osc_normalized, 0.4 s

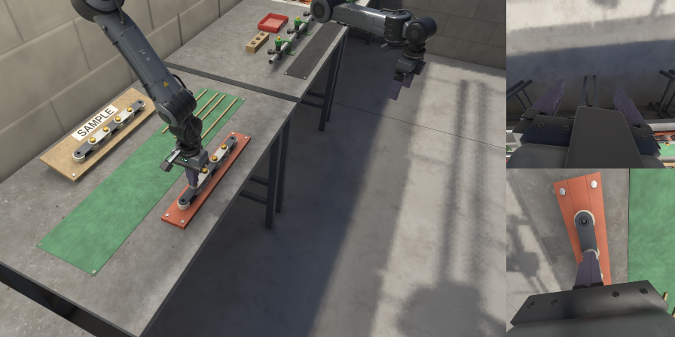R 219 -514 921, -1 0 -100, -96 -27 1, 0. L 526 183 1040, 0 0 -100, 0 -100 0, 94. Base. Camera 832 -975 1726, -45 54 -71, 76 65 2

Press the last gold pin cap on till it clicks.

[-0.045, 0.006, 0.302, -0.003, -0.006, 0.002, 0.15, 0.000, 0.000, 0.000, 0.000, 0.000, 0.000, -1.00, 0.000, 0.000, 0.000]
